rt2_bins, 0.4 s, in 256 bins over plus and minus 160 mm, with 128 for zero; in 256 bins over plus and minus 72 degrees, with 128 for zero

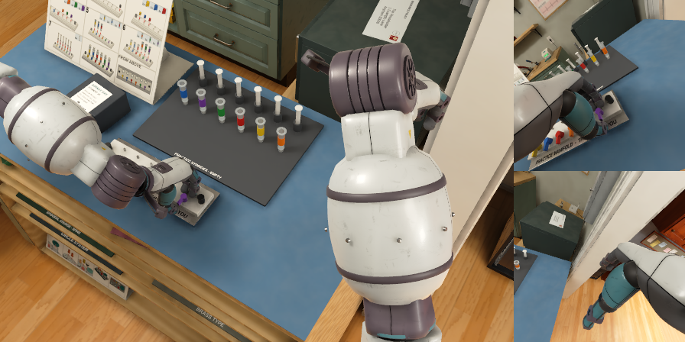R 792 -155 492, 0 0 -100, 100 0 0, 119, tips 21 -14 152, 30 130 154, 6 130 155. L 599 234 49, 6 1 -100, -96 -29 -6, 37, tips 21 -29 153, 33 -86 155, 9 -87 155. Base. Camera 285 -440 1189, 36 44 -82, 76 -65 -2

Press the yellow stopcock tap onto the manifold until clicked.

0 128 128 128 128 128 128 0 128 128 128 128 128 128 128 128 128 128 128 138 128 128 127 176 128 129 128 128 127 128 128 127 128 128 128 128
